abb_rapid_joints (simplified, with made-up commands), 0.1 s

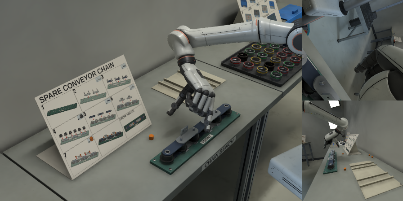R joints -39 27 79 -8 128 142, 362 447 127, -17 49 -85, -94 -33 0, 98, tips 21 -16 175, 21 144 178, 9 62 105, -14 57 94, -30 56 84. Torso joints 414. Base. Camera -556 1233 968, 70 -47 -54, -54 -84 3
MoveAbsJ [-39.3,27.1,79.4,-7.9,127.9,142.2], v10, fine, tool0;
g_MoveTo 97.9;
Set_thumb [21.3,-15.9,175.0];
Set_index [21.4,144.3,177.5];
Set_middle [9.0,62.1,105.3];
Set_ring [-14.2,56.9,93.9];
Set_little [-30.1,55.7,84.3];
Set_torso [414.1];
Set_base [0.0,0.0,0.0];

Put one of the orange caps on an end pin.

MoveAbsJ [-38.7,25.5,81.5,-8.2,127.8,141.5], v100, fine, tool0;
g_MoveTo 87.0;
Set_thumb [21.3,-4.9,177.0];
Set_index [21.4,139.3,178.5];
Set_middle [9.0,62.2,105.4];
Set_ring [-14.3,57.1,94.1];
Set_little [-29.7,55.6,84.3];
